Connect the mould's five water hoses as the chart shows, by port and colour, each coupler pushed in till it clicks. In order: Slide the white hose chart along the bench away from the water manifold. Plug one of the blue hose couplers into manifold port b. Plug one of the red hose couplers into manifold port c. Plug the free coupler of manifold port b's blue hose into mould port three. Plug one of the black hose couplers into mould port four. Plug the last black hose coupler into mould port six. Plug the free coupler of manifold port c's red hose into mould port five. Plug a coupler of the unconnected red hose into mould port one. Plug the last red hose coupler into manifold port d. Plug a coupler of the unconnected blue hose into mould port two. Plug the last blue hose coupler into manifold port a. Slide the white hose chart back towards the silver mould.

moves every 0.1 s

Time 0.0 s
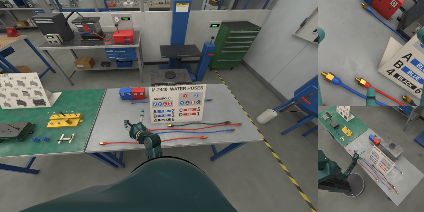C551 R467657343484551584598495521148t500416653i573542653m427542653e505650237

hold
R498495499
R493488497
R479486496
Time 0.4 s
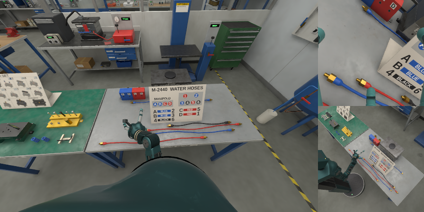C551 R464653342484551584598495521148t500416653i573542653m427542653e505650238

R460489497
R452492499
R455495499
R466496499
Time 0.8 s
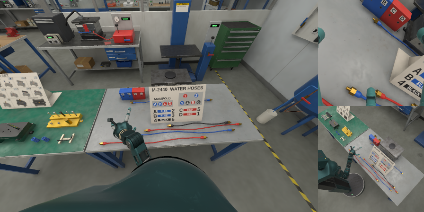C551 R446650341485551584598495521148t500416653i573542653m427542653e503650245

R480495499
R491496499
hold
hold
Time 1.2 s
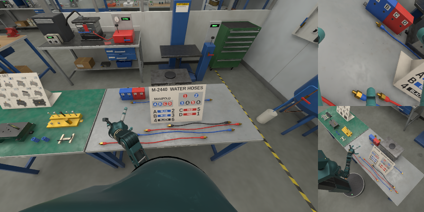C551 R442649341484551584598495521148t500416653i573542653m427542653e501650248

hold
B505500500
B516500500
B531500500
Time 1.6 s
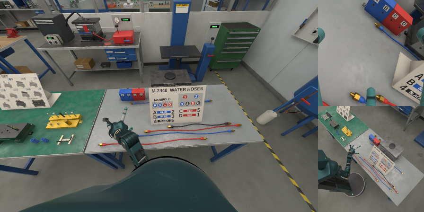C550 R442649342484551585598495521148t500416653i573542653m427542653e501650249

B544500499
B553500499
B556500499
B554500500
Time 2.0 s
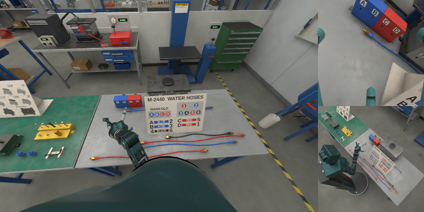C551 R442649341484551584598496521148t500416653i573542653m427542653e500650244

B546500500
B534500500
B519500499
hold
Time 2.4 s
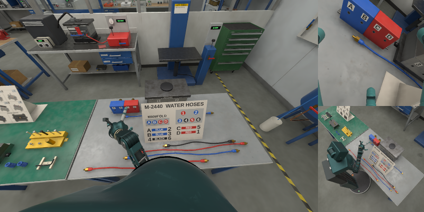C551 R442649341484552584598496521148t500416653i573542653m427542653e500650246

hold
hold
hold
hold
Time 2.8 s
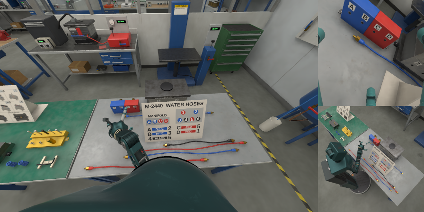C551 R442649341484551584598495521148t500416653i573542653m427542653e501650249

hold
hold
hold
hold
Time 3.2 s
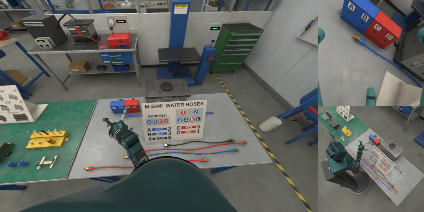C551 R442649341484551584598496521148t500416653i573542653m427542653e501650248

hold
hold
hold
hold
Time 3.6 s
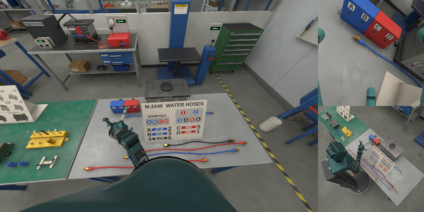C551 R442649341484551584598496521148t500416653i573542653m427542653e501650248

hold
hold
hold
hold
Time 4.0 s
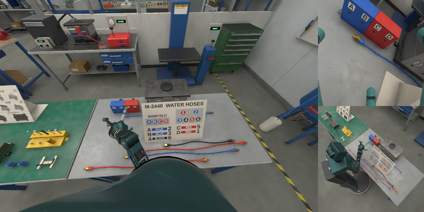C551 R442649341484551584598496521148t500416653i573542653m427542653e501650248

R501496500499501499500t500503500i498499500m502499500
R503492501498504499500t500508500i493496500m507496500
R505493505495508498500t500512500i490494500m510494500
R508497509492512496500t500510500i491495500m509495500
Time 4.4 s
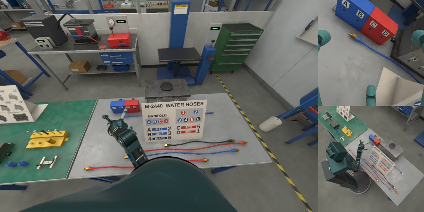C551 R443647342490555583599495515135t500424653i566538653m434538653e499650251

R510499512491515495500t500508500i491495500m509495500
R510500513491516496500t500505500i491495500m509495500
R510501512492516496500t500505500i491495500m509495500
R510501511492516495500t500506500i491495500m509495500
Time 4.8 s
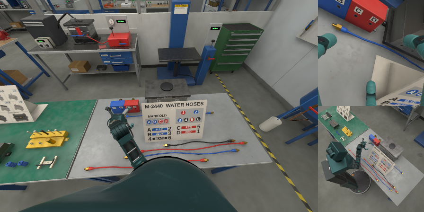C551 R449647347515566574599488490110t500434653i553531653m446531653e491648261

R510501510491516495500t500507500i491495500m510495500
R509501510492516495500t500508500i490494500m510494500
R508501509493516494500t500508500i490494500m510494500
R507501508493517493500t500508500i490494497m510494496
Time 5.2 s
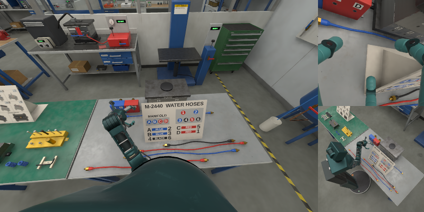C551 R454648351538572559592477469085t500444653i542524653m458524653e483644270

R506500506494517494500t500508500i490494491m510494491
R505500504496516494500t500508500i490494487m510494487
R505499503497516493500t500510496i490494487m510494488
R506499501497517492500t500512491i496498493m504498493
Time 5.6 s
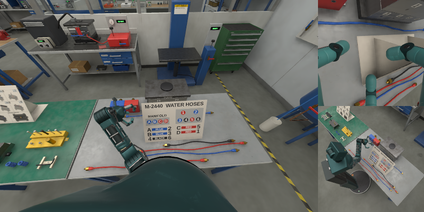C551 R457648353558570542579466448056t500456651i528516638m472516639e475638277

R506499500497517493500t500512488i497498496m503498496
R505498499498517493500t500512489i501501500m499501500
R506498497499516492500t500510497i493496496m507496496
R506498496499516492500t500497503i499499500m501499500
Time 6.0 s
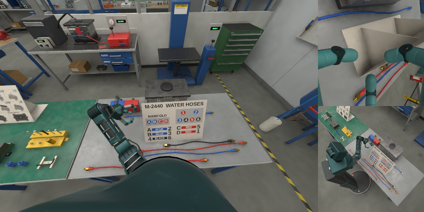C551 R460647351572565525561457434044t500469639i526515636m474515636e469633282

R507498495500516491500t500498499
R507498495501516491500t500500495
R508498495502516491500t500506496i494496497m506496497
R509498496502516490500t500511495i485492491m514492491
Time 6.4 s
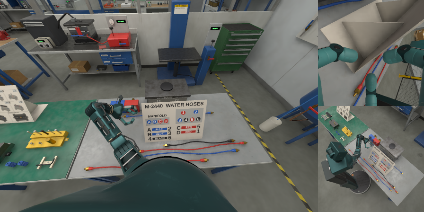C551 R464646348585552504534451419037t500471637i522513635m478513635e464628286

R510499496502515490500t500500499i500500499m500500499
R512499496503514490500i507504503m493504503
R514501496503512491500t500495501
R514502496503509493500
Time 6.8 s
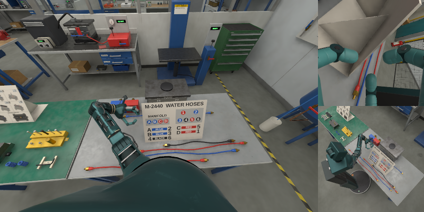C551 R469646346591540488510451413042t500470636i525515636m475515636e462625289

R512502497502505496500
R510503498500502498500i498499501m502499501
R515506497t500502500i496498501m504498501
R521508497t500504500i496498500
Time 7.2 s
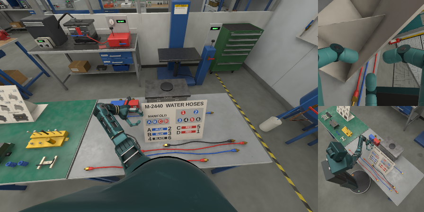C551 R474647345592537485505452413041t500470637i524514637m476514637e465627289

R522509497t500506500i495497500m505497500
R520508497i495497500m505497500
R515506498t500504500m505497500
R509504498t500503500i495497500m505497500
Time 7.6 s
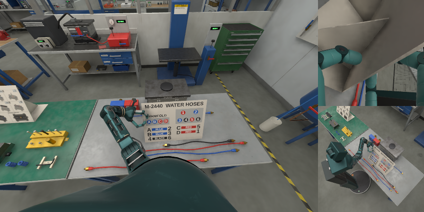C551 R482650344592538485506452413028t500476637i519511637m481511637e470632286

R504502499t500503500i495497500m505497500
Rt500504500i495497500m505497500
Rt500504500i495497500m505497500
Rt500504500i495497500m505497500
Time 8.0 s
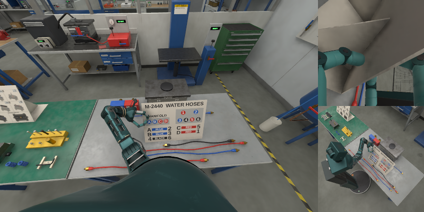C551 R483651343592537485506452413015t500481637i513507637m488507637e472633285

Rt500505500i495497500m505497500
Rt500505499i495497499m505497499
Rt500505500i495497499m505497499
Rt500505500i495497499m505497499
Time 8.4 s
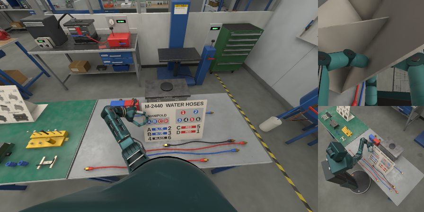C551 R483651343592537485506452413003t500487637i507504637m493504638e471633285

Rt500500499i499500499m501499499
R501500500t500506495i491495492m510494491
Rt500513489i483490483m518490482
Rt500517486i478487477m522487476
hold
Rt500517486m522487476
Rt500517487
R500500500501500500500
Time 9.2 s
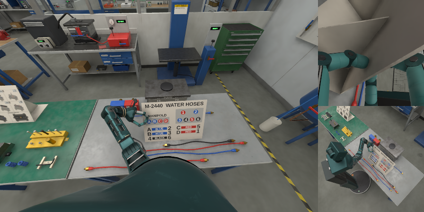C551 R484651343592537485505452413000t500488636i506503636m494503636e472633285

Ri478487477
hold
R501500500
R509500501
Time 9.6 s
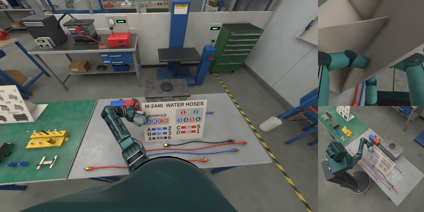C551 R484651343592537485505452412000t500488636i506503636m494503636e472633285

R519500501
R528500502
R533500502
R536500502
